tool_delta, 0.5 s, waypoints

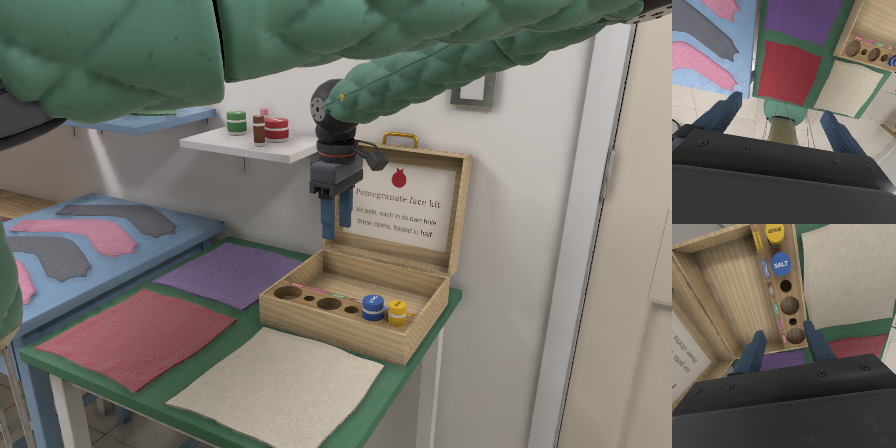R 4 366 923, 0 100 0, -46 0 -89, 53. L -356 154 965, 0 100 0, 89 0 -46, 110. Base. Camera 1337, 0 37 93, 100 -1 0

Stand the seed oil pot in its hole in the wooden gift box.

R415486410 L500500500 B500500500
